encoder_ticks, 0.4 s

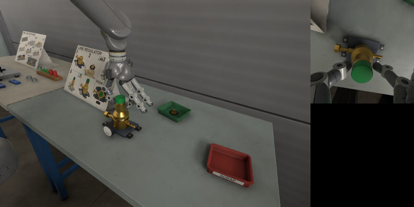R joints 58 17 30 113 -27 62 62, 462 -245 130, 0 0 -100, -18 -98 0, 48, tips 0 -37 176, 30 123 159, 0 35 178, -30 125 157. Torso joints 752. Base. Camera -55 -490 441, 86 16 -49, 21 -98 5
2707,2245,2395,3336,1735,2748,2755,48,0,-37,176,30,123,159,0,35,178,-30,125,157,752,0,0,2048

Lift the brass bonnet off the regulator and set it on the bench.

2635,2231,2311,3339,1771,2741,3274,48,0,-37,176,30,125,156,0,35,178,-30,125,157,751,0,0,2048
